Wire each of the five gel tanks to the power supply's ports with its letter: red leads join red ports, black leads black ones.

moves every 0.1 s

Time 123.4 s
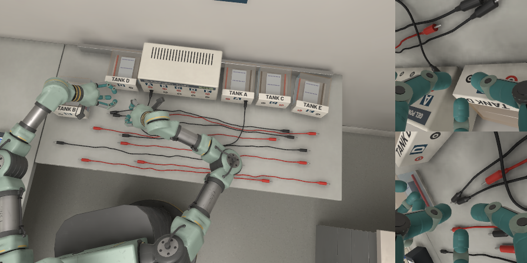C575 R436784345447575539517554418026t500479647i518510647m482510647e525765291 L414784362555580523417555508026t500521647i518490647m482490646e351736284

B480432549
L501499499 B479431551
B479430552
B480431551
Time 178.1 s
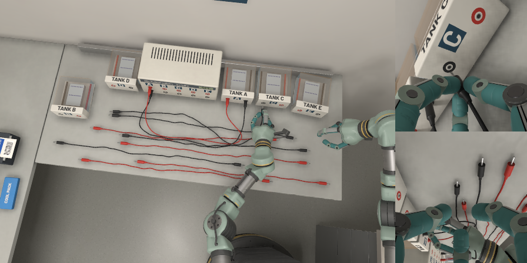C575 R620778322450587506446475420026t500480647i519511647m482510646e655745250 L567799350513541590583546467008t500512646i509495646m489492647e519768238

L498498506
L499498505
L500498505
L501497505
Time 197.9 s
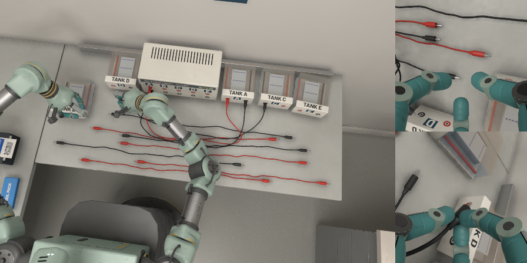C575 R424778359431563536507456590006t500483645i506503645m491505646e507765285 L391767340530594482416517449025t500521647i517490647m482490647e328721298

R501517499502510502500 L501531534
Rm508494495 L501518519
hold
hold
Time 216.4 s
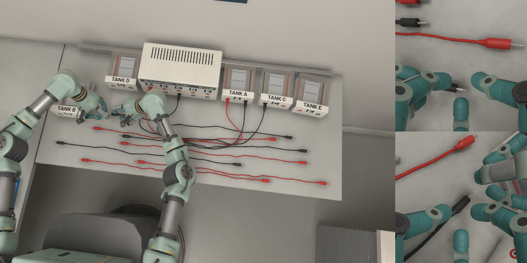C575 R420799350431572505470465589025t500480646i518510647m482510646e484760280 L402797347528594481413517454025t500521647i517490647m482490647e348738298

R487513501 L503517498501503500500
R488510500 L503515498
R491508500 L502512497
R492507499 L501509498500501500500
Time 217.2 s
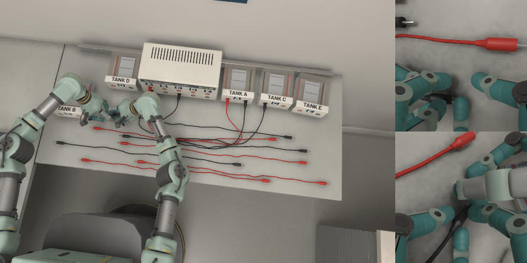C575 R414805351431572506472465589019t500483646i515509647m485509646e479762280 L403805347528594480411517457025t500521647i517490647m483490647e350742298

R501502498t500504500m504498500 Lm499500500
Ri495497500m504497500
Rt500499500i495497500m499500500
Rt500501500i499499499m501498499
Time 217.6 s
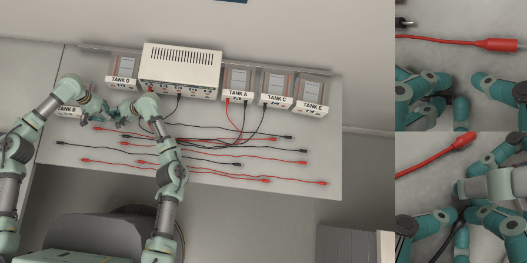C575 R414805351431572507472465589011t500487646i510506647m487508647e479762280 L403805347528594480411517457025t500521647i517490647m483490646e351742298

Rt500505498i494497496m507495496
Rt500509496i489494493m513492493
Rt500512494i485492490m516489490
Ri486492491 Lm498499501
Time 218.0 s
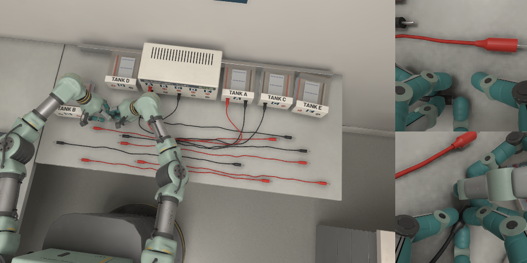C575 R414806351431572506472465589009t500488646i509505646m488508646e478762280 L403805347528594480411517457024t500521647i517490647m483490646e351742298

Rm515490491
R502499498500501500500 L500497498m497499501
R510492498502505499500 L499486494
R517484498503509499500 L497474490
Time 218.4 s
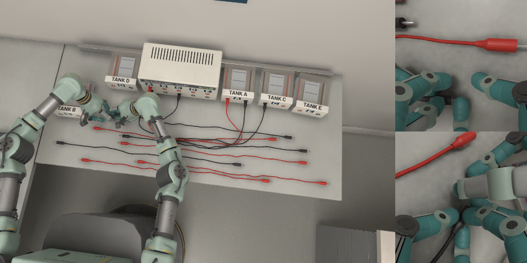C575 R414806351431572507473465589008t500488646i509505646m489508646e479762280 L403805347528594480411517457025t500521647i517490647m482489647e350742298

R523477497506515498500 L494462482m499500500
R522474496508519499500 L491456474m501500500
R519473495510522499500i488493493m514489491 L489453468
R516473495510524499500 L487454465
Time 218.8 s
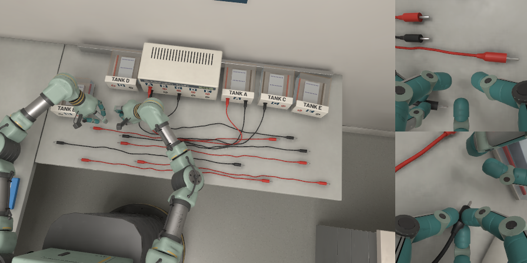C575 R421799351435572524488459590007t500488646i508505645m489508646e493765275 L401793341528594481411517457026t500521647i517490647m481489647e340736297

R512472496510524499500 L486455463e465472493
R510472497510525499500 L485456463
R506471498511525499500 L485457462
R503470499511525499500 L484457462
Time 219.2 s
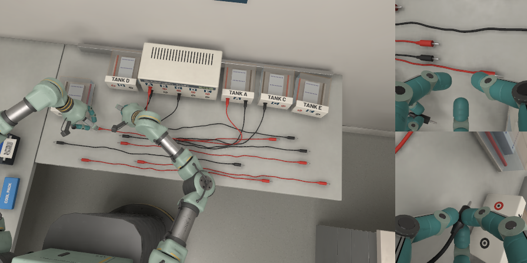C575 R424792351444570544507451587007t500488646i508504646m489508646e502766272 L397782332528594481411517457026t500521647i517490647m482489647e328727294

R501469501511525499500 L482457463
R500469503511525499500 L480458464
R500471506511525499500i488494493m514488491 L476459466
R500476510511525499500 L472461468
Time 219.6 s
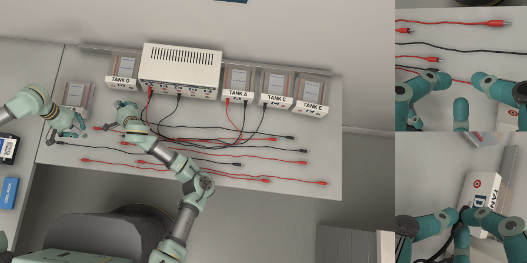C575 R425784352459564565527441576007t500488646i508504646m488508646e501767272 L392769321528594481411518457025t500521647i517490647m482489647e318719289

R500490511511526499500 L466464474
R500505511511526499500 L461471481
R500518508511526499500 L459487496
R500525506511525499500 L462504511
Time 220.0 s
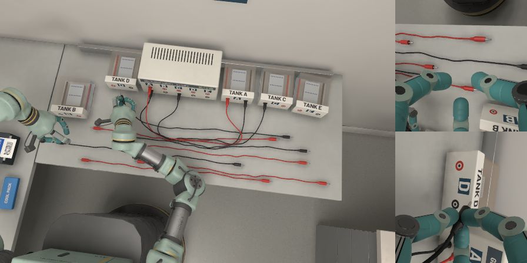C575 R426782357481555581546432557007t500488646i508505645m488507646e492772272 L380759313528594481411518457025t500521647i517490647m482489647e309714283

R499527505511525499500 L470520525
R499528506511525499500 L478530533
R499527508511525498500e455521493 L485535537
R500526510510525498500e454514495 L489537537
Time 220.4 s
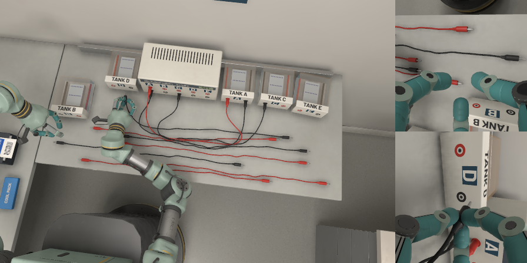C575 R426791359504546589558427536007t500488646i508505645m488507646e479782269 L372766322528594480411517457025t500521647i517490647m482489647e308719283

R501525512510523498500e455507498 L491535534
R501523512508520499500e459503499 L492531529
R501516509506513499500t499512494i489494494m514488491 L495522520
hold
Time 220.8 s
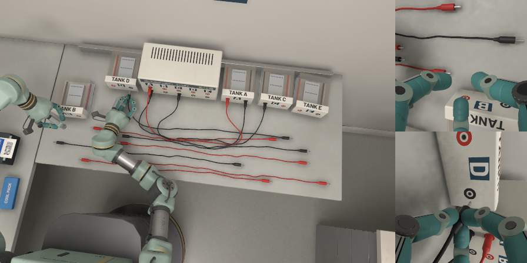C575 R426798363524538589562424516007t500488646i508505646m488507646e467784268 L369776332528594479411517457025t500521647i517490647m482489647e312725286

R501503501
hold
hold
hold
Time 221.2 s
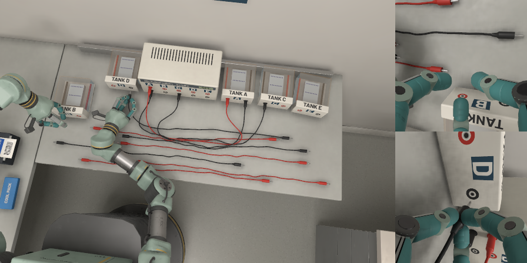C575 R426799364526537589563423513007t500488646i508504646m488507647e466784268 L369777333528594480411517457025t500521647i517490647m482489647e313726286

R500498502499501500500
R500498505497501500500
R500498508496501501500
R500498508495501501500
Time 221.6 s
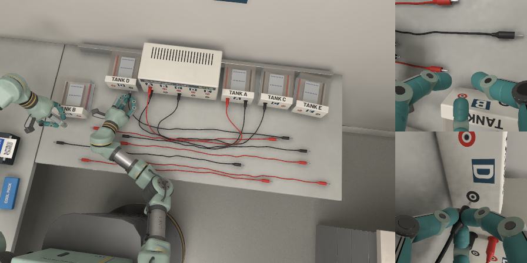C575 R426799366527539588563424515007t500488646i508504646m488507647e464783268 L369778333528594480411517457025t500521647i517490647m482489647e313726286

R500498507t499512493i490494494m514487490
R501498506
R502499506
R502498507t499511494i493496496m512489492
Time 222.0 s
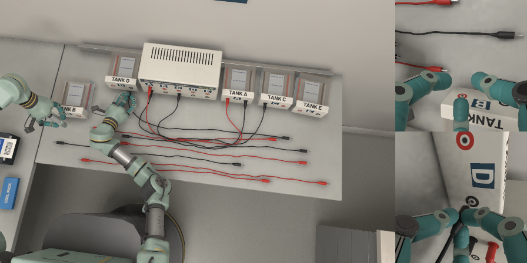C575 R426799368528542587563424516007t500488646i508504646m488507646e463781270 L369777333528594480411517457025t500521647i517490647m482489647e313726286

R502498507t499509496i496498498m510490494
R502498507t499509495m511490493
R502498507t499509495
R502498507t499511495i494496497m513489492
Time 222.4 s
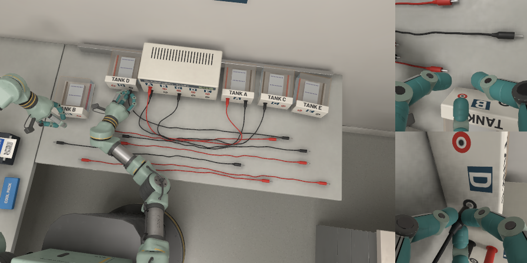C575 R426799370528542587563424516008t500487646i508504646m487506646e462779271 L369777333528594480411517457025t500521647i517490647m482489647e313726286

R502498506t499512494i493495496m514489491
Rt499513493i492494495m515489490
Rt499513493m515489491
Rt499513493
Rt499513494
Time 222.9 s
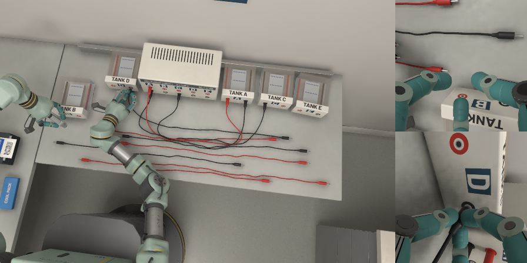C575 R426799371528542587563424517007t500488646i507504645m487506646e461778271 L369777333528594480411517457025t500521647i517490647m482489647e313726286

Rt499513494
Rt499510496i495496497m511492494
R502499501t500503498i498499499m504497498
Rt500499500i501500500m499500500
R502499500t500498500i502501500m499501500
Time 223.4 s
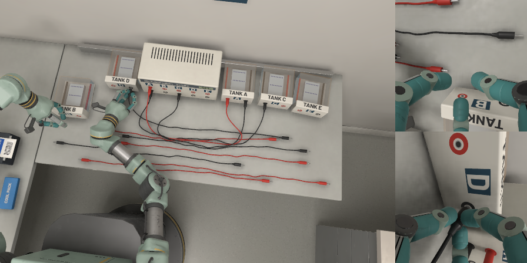C575 R426799371527542587563424517009t500487646i507504645m486507647e461778271 L369777333528594480411517457025t500521647i517490647m482489647e313726286

R501499498t500497500i504502501m498501500
R500498493502500500500i503502500
R499497488503499500500t500502500i500500501m503499499
R499497485504499499500t500507498i494497497m509496496
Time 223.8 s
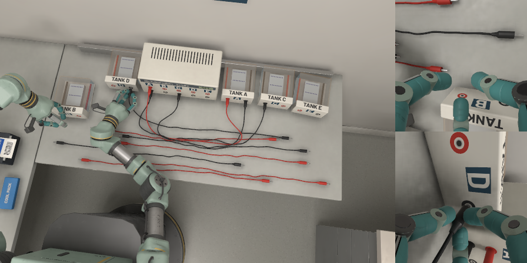C575 R426799370527540587563424515012t500485646i510506646m486508647e462779271 L369778333528594480411517457025t500521647i517490647m482489647e313726286

R499498485504499499500t500512495i486492493m516492492e506508495
R500498489t500516491i480489486m522487486
R500499493502500500500t500509495i488493492m513493492
Rt500504498i494497497m506497497
